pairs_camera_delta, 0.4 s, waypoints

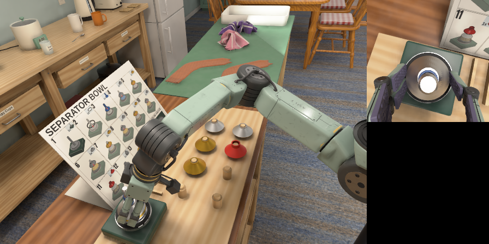R -130 212 670, -33 71 62, 14 -62 77, 69. Base. Camera 648, -9 -79 -61

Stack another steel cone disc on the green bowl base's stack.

position x=+0 y=+0 z=+0 grip=+13
